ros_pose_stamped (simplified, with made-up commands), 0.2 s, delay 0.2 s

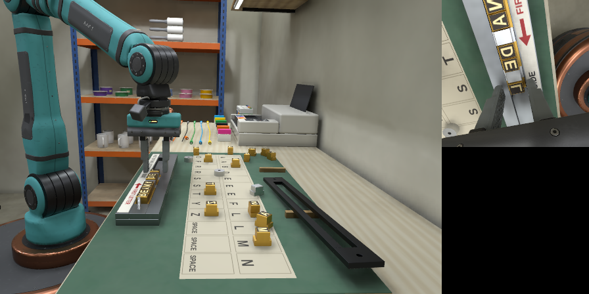R 496 -195 54, 0 0 -100, -97 -25 0, 32. Camera 777 -855 263, -19 96 -22, 98 20 3
pose: {position: {x: 0.4962, y: -0.1951, z: 0.0539}, orientation: {x: -0.791, y: 0.612, z: 0.000, w: 0.001}}
gripper: {position: 0.0321}

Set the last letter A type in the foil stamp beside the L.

pose: {position: {x: 0.5860, y: -0.2466, z: 0.0782}, orientation: {x: -0.709, y: 0.705, z: 0.000, w: 0.001}}
